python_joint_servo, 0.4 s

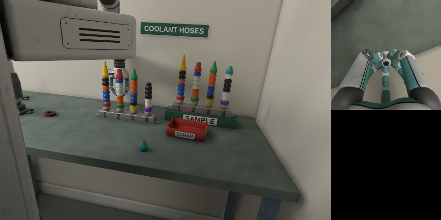R joints -48 76 56 0 48 7, 518 508 934, 0 0 -100, 76 65 0, 18, tips 0 -16 146, 17 -5 146, 10 14 146, -10 13 147, -16 -5 146. Torso joints 911. Base. Camera -85 -428 1231, 68 65 -33, 70 -71 6
arm.servo_j([-0.835, 1.321, 0.978, 0.002, 0.834, 0.121])
arm.gripper.move(0.018)
arm.move_thumb(0.000, -0.016, 0.146)
arm.move_index(0.017, -0.005, 0.146)
arm.move_middle(0.010, 0.014, 0.146)
arm.move_ring(-0.010, 0.013, 0.147)
arm.move_little(-0.016, -0.005, 0.146)
torso.move(0.911)
base.move(0.000, 0.000, 0.000)

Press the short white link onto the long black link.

arm.servo_j([-0.776, 1.035, 1.342, 0.005, 0.763, 0.002])
arm.gripper.move(0.026)
arm.move_thumb(0.000, 0.014, 0.123)
arm.move_index(-0.024, 0.008, 0.108)
arm.move_middle(-0.016, -0.020, 0.107)
arm.move_ring(0.017, -0.022, 0.107)
arm.move_little(0.022, 0.008, 0.110)
